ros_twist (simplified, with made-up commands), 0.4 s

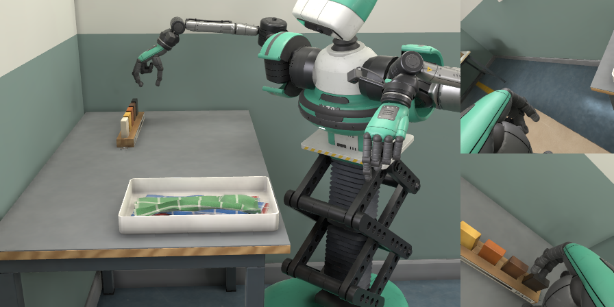R 189 -710 955, 0 0 -100, 69 -72 0, 42, tips 15 18 124, 24 75 126, 6 75 126, -10 41 66, -22 39 59. L 443 290 955, 1 -1 -100, -98 -19 0, 30, tips 15 -16 124, 15 -78 126, 6 -44 74, -10 -40 66, -21 -39 59. Base. Camera 1413 765 1352, -70 -63 -33, -67 75 0

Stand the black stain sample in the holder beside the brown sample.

right_twist: {linear: {x: -0.005, y: 0.045, z: 0.020}, angular: {x: 0.01, y: 0.02, z: 0.02}}
right_gripper: {position: 0.042}
right_thumb: {thumb_x: 0.000, thumb_y: 0.000, thumb_z: 0.000}
right_index: {index_x: 0.000, index_y: 0.000, index_z: 0.000}
right_middle: {middle_x: 0.000, middle_y: 0.000, middle_z: 0.000}
right_ring: {ring_x: 0.000, ring_y: 0.000, ring_z: 0.000}
right_little: {little_x: 0.000, little_y: 0.000, little_z: 0.000}
left_twist: {linear: {x: 0.000, y: 0.000, z: 0.000}, angular: {x: 0.00, y: 0.00, z: 0.00}}
left_gripper: {position: 0.030}
left_thumb: {thumb_x: 0.000, thumb_y: 0.000, thumb_z: 0.000}
left_index: {index_x: 0.000, index_y: 0.000, index_z: 0.000}
left_middle: {middle_x: 0.000, middle_y: 0.000, middle_z: 0.000}
left_ring: {ring_x: 0.000, ring_y: 0.000, ring_z: 0.000}
left_little: {little_x: 0.000, little_y: 0.000, little_z: 0.000}
cmd_vel: {linear: {x: 0.000, y: 0.000}, angular: {z: 0.000}}
